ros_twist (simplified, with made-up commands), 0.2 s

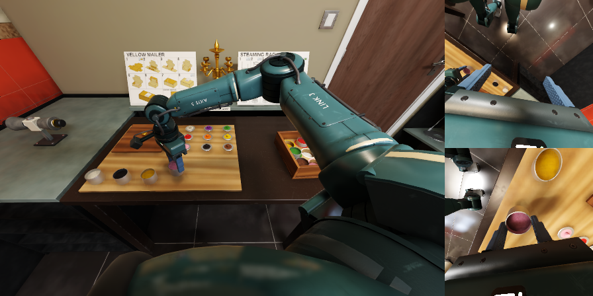R 488 -76 95, 1 0 -100, 97 24 1, 51. L 263 235 419, 0 0 -100, 0 100 0, 110. Base. Head -30 42. Camera 102 -42 486, 64 -37 -67, -50 -87 0

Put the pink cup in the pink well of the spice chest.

right_twist: {linear: {x: -0.077, y: -0.174, z: 0.130}, angular: {x: 0.01, y: -0.01, z: 0.04}}
right_gripper: {position: 0.041}
left_twist: {linear: {x: 0.000, y: 0.000, z: 0.000}, angular: {x: 0.00, y: 0.00, z: 0.00}}
left_gripper: {position: 0.110}
cmd_vel: {linear: {x: 0.000, y: 0.000}, angular: {z: 0.00}}
head: {pan: 0.00, tilt: 0.00}
